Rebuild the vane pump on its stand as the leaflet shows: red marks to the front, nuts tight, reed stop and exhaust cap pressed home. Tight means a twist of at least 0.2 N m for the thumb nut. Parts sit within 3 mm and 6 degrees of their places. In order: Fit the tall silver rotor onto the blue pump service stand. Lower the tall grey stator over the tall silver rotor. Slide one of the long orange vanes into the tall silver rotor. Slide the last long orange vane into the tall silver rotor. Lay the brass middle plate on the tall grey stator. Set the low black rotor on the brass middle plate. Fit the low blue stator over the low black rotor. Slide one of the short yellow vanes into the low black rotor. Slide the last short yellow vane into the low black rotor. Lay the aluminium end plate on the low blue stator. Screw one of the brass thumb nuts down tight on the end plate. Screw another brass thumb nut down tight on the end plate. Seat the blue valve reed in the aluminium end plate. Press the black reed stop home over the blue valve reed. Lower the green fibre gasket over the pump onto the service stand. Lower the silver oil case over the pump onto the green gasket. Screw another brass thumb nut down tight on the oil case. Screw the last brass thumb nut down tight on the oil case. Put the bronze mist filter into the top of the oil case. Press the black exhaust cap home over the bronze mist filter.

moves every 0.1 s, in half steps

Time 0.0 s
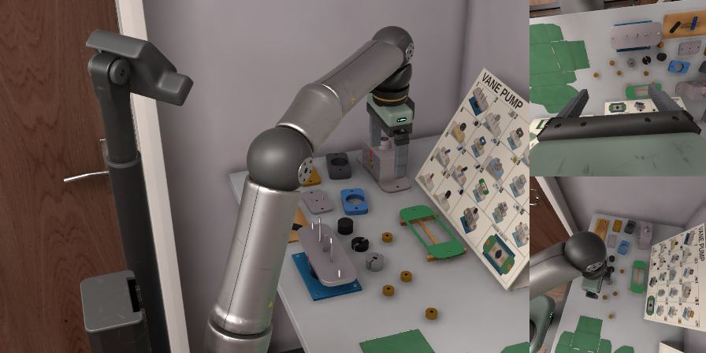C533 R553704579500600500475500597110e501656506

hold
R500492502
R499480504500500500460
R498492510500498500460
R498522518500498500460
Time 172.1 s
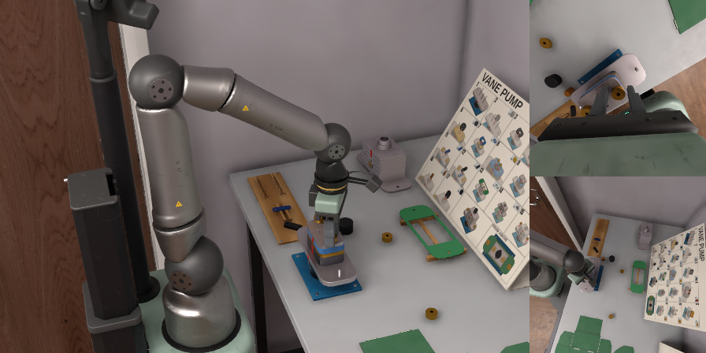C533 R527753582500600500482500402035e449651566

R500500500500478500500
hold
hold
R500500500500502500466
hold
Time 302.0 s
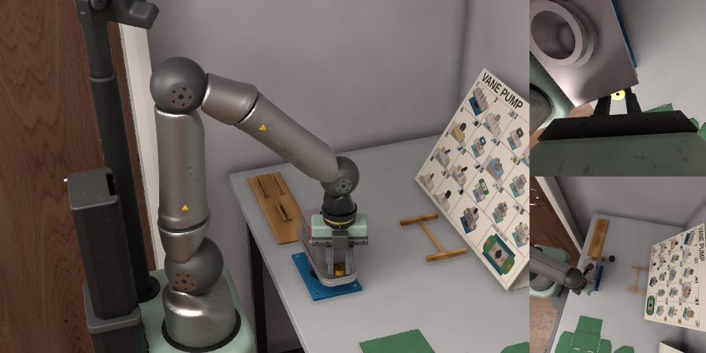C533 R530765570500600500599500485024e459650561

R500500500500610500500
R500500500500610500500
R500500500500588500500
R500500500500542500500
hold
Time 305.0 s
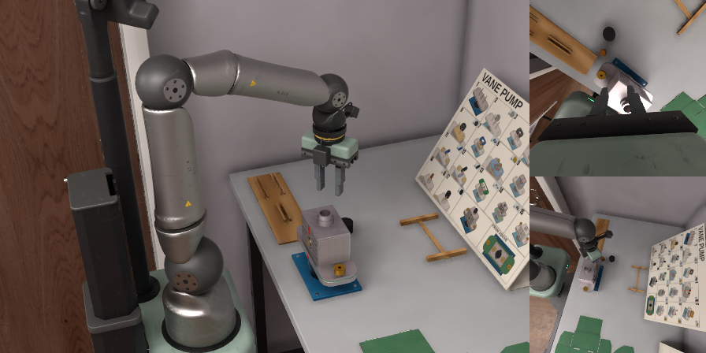C533 R527740608500600499586500449034e452650565

R496550565502476500500
R496556556502478500500
R496562546500478498500
R498566538500480498500
R498568528502484500500
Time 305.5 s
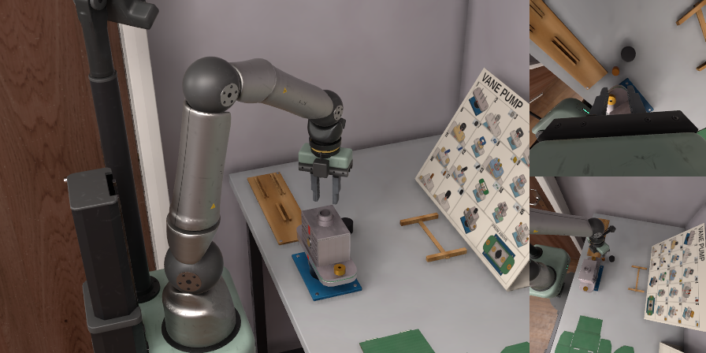C533 R526756621500600500594500467034e473651563

R500570518502488500500
R500560510500492500500
R501544506e545514502
R500528502e527508498
hold
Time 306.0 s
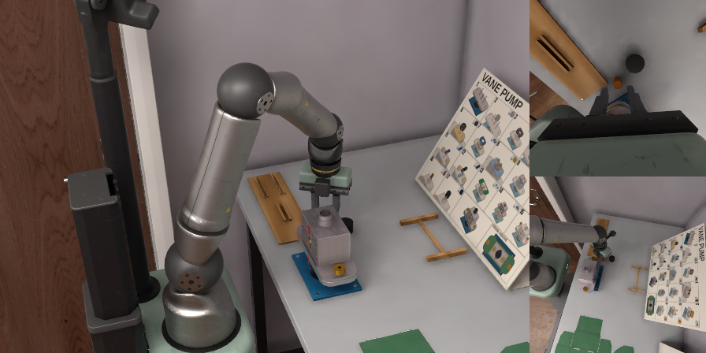C533 R526769623500600500596500472034e487655563

hold
hold
hold
R500514500
R502528500e509504514
R502532500e508504520
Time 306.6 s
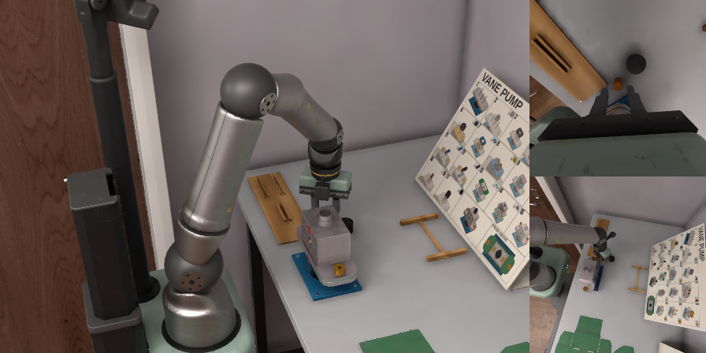C533 R527772623500600500596500472034e489656565

R500526502e506504518
R500522500e507504514
R500520500e506504511
Re503502507
hold
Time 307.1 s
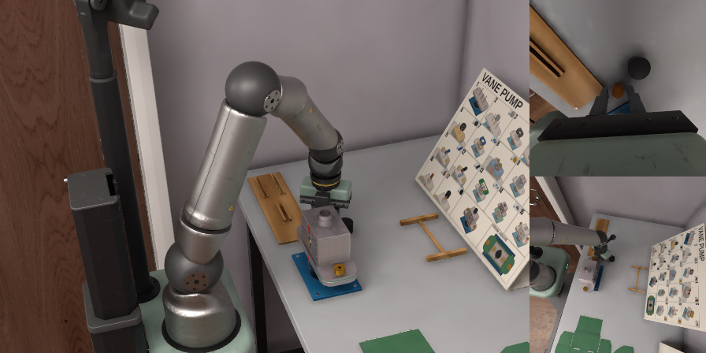C533 R526778623500600500596500472034e491657568

R500500500
R500500500500500500466
hold
hold
hold
R500498500
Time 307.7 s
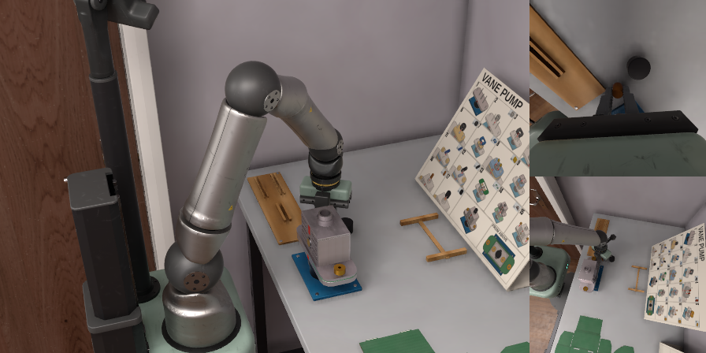C533 R526778623500600500596500472019e491657568

R500482500
R500462500
R500438498
R499420494
R499410485
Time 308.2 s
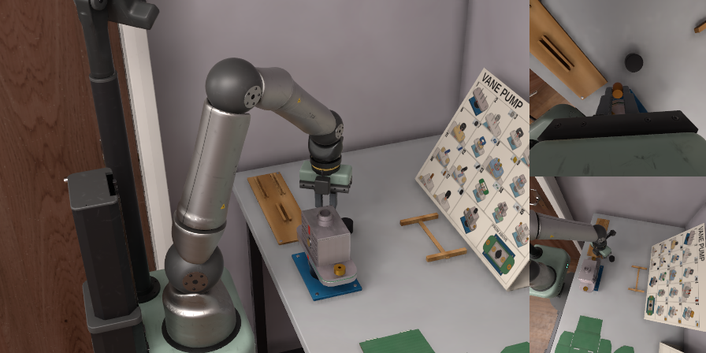C533 R527765623500600500596500472019e480653565

R496410479500500500500
R496414471
R496420460
R498428453
R495434446
